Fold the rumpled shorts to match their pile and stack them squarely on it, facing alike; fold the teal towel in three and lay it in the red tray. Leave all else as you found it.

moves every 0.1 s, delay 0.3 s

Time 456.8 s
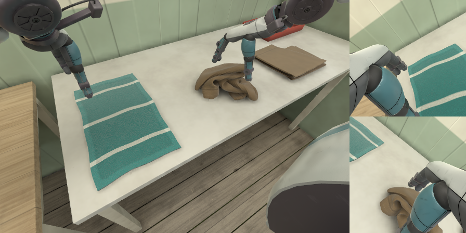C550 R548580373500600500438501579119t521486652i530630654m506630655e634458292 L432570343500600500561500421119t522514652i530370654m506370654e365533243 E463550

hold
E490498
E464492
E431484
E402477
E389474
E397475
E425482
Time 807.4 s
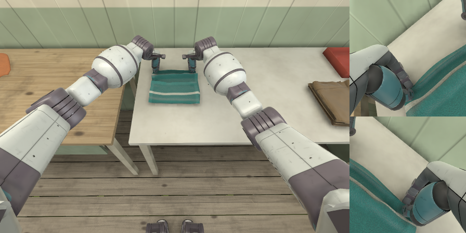C558 R524672441501600497485503599000t522552651i528570654m506568653e572617312 L471671442500600497486497401000t522449651i527428654m506431653e410602318 E500558

Lt502472487
hold
Lm501507497
R501503500 L498503500
R501500500 L498501500500500500500
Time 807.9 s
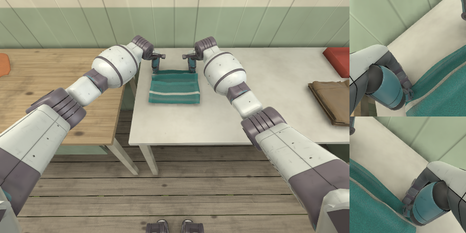C558 R524672441501600497485503599000t522552651i529570654m506568653e572617312 L471671442500600497486497401000t521449651i524428654m506434652e410602318 E500558

R501496499501501500500 L499497499501500500500t504471487
R501490498503501500500 L499491497502499500500
R500485496503500500500 L499486495503499499500
R500482493503500500500 L500483494503500499500i505525490
R501483491503500501500 L500484492503500500500
R501486489503500501500 L500486490503500500500m501508496
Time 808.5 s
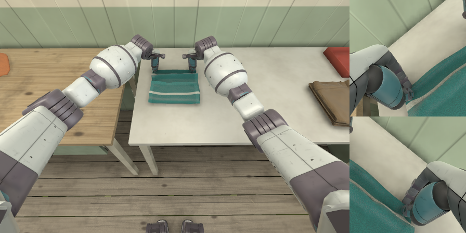C558 R525669440501600500486501599000t522552651i529570654m506568653e574618310 L470668440500600499487499401000t521449651i524428654m506433652e408602316 E500558

R500485489503500501500 L500487488503500500500t501471486
R499486487503500500500 L499487486503500499500
R500487484503500500500 L500488485503500499500i492520491m500507497
R500489483503500501500 L500489484503500499500t502471486
R500490482503500501500 L501490483503500500500i494522490
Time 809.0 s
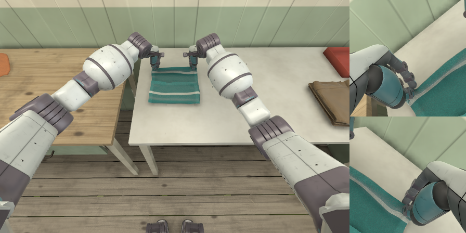C558 R525660435499600506486494599000t522552651i529570654m506568653e579621305 L470659436500600505487505401000t524448651i537432654m506435652e401603312 E500558

R500491482503500500500 L499492482503500500500i500525489e483502489
R500492482503500500500 L499493482503500500500m501507497e483501488
R500493481503500500500 L499494481503500499500
R500494480503500501500 L500494481503500499500
R500497480503500501500 L500497480503500500500m501508496
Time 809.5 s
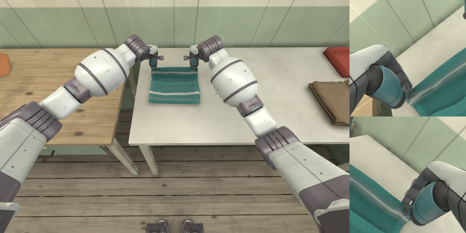C558 R524653427499599512486488598000t522552651i529570654m506568653e585625298 L471653427501599512487512402000t522447651i526429655m505435652e393604306 E500558

R500500480503500501500 L500500480503500500500
R500500480503500500500 L500501480503500499500
R500501479503500500500e511507482 L500502479503500499500
R500502479503500500500 L500502479503500500500
R500503479503500501500 L500503479503500500500
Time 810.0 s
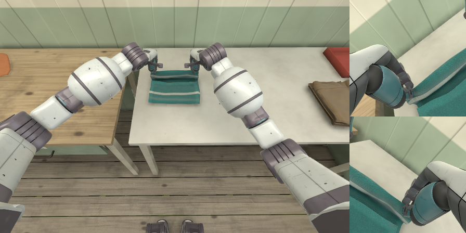C558 R524651417498598518486482597000t522552651i529570654m506568653e590630289 L470651418502598518487518403000t524447651i528429655m506434653e386607299 E500558

R500505479503500501500 L500503480503500500500
R500506480504500500500 L500506481503500499500
R499508481504500500500 L500508482504500499500e490506484
R499512481503500501500 L500512482504501500500
R500514483504500501500 L500514483504501500500
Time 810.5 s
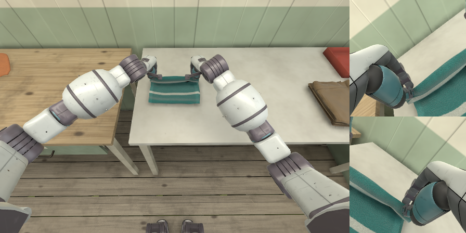C558 R524652406497597524486476596000t522552651i529571654m506568653e595635279 L471652407503597524488524404000t524447651i528429655m506434653e381611291 E500558

R500514486504500500500 L500515486504500499500
R500517489504500500500 L500517488504500499500
R500518491504500501500 L500517491504500500500
R500517493504500501500 L500516494504500500500
R500515495503500500500 L500515496503500499500
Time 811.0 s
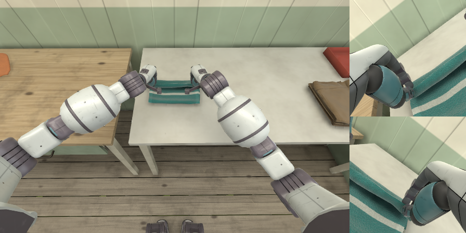C558 R524658398496595531487469594000t522552651i529571654m506568653e597640267 L471658399504595531488532406000t524447651i528429655m506434653e377615282 E500558

R500512497502500500500 L500511498502500499500
R500508499502500500500t504528487 L500508498501500500500
R500504500
Rm501491496 L500502500
Ri500477490
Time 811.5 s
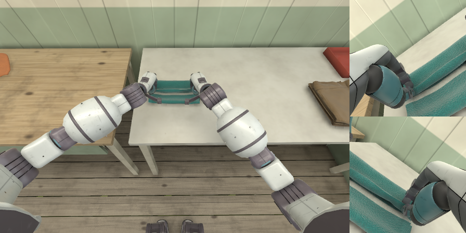C558 R524665395495593536487464592000t522553651i529571654m506568653e597643259 L471665397505593536488537408000t524447651i528429655m506434653e377620276 E500558

hold
hold
hold
Rt504520491i503483493m500496497 Lt501480491i501519492m500504498
Rt502501499i503496498m500504500 Lt499499498i501504497m500495500
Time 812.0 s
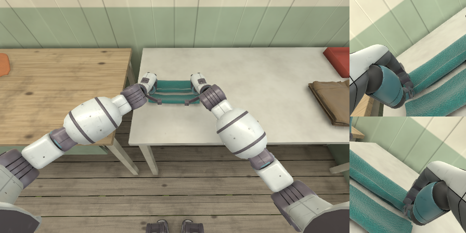C558 R524665395495593537487463592000t521553651i526571654m506567653e596643259 L471666397505593536488537408000t524447651i528429655m506434653e378620275 E500558

Rt500487502i503507500m500511501 Lt497514502i501493500m500488502
Rt499484502i502509500m500511501 Lt496517503i500491500m500487502
Rt500483502i501509501 Lt497517503i500490501m500489502
Rt500493501i501504501 Lt499507501i500496500m500496500
Lt500501500
Rt500499500i500501500m500501500 Li500501500m500501500
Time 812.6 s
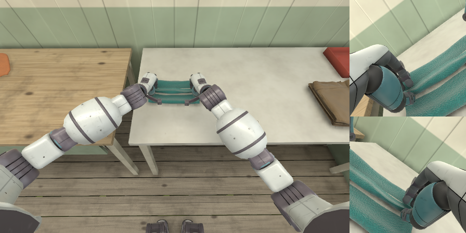C558 R524665395495593537487463592017t521540653i530578654m506578654e596643258 L471666397505593536488537408017t521460653i530422655m506422654e378620275 E500558

R500500500497500500500t500496500i500504500m500505500 L500499500498500500500t501503500i500497500m500497500
R500499501494499500500t500499500i500501500m500501500 L500498500495500501500t500501500i500499500m500499500
R500497501493499500500t500497500i500503500m500504500 L500497501494500501500t500504500i500496500m500496500
R500498501493500500500t500495500i500506500m500505500e505492514 L500499501493500501500t500506500i500494500m500494500e499490513
R500499500493500499500t500491500i500509500m500509500 L500500500493500501500t500509500i500491500m500491500
R500498500493500499500t500489500i500511500m500511500 L499498500493500501500t500511500i500490500m500490500
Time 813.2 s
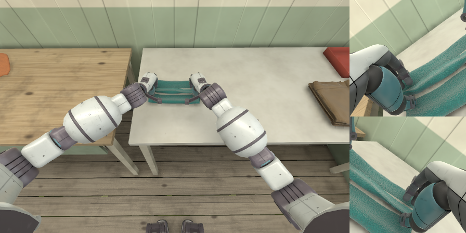C558 R524665395495594533486466593029t521533653i530583655m506583654e597643261 L471665397505594534487534407027t521465654i530419655m506418654e378619277 E500558

R500499499493500499500 L500499499492500501500t500509500i500491500m500491500
R500500498493500499500t500501500i500499500m500499500 L500498499493500501500t500499500i500501500m500501500
R500499497494500499500t501500500i500499500m500499500 L501499497495500501500t500499500i500501500m500501500
R499500494t500496500i500503500m500503500 L501501493496500500500t500502500i500498500m500498500
R499500490498500500500t500493500i500507500m500507500 L501500490t500508500i500492500m500492500
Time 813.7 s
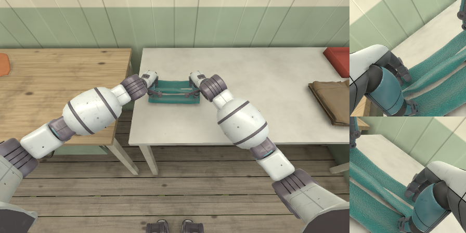C558 R524665395497598522486478597051t521522653i530594655m506594654e598640267 L470665396503598522487522403050t521477654i530407655m506407654e378615282 E500558

R500500487498500500500 L500500488498500500500
R500501486498500500500 L500501487
R499502487 L500501487499500501500m500499500
R499501489499500500500 L501501488
R499500489 L501501488499500500500
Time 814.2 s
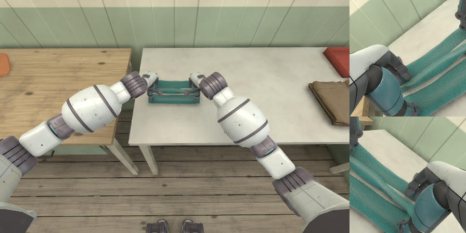C558 R524665391497599515486485598060t521518653i530598655m506598654e598639268 L471665392502599515487516402060t521482654i530402655m506402655e377615283 E500558

R500501488 L501501488e495499496
R499501488 L500500489e495498496
R499500493 L500500493e497499498
hold
L500502500
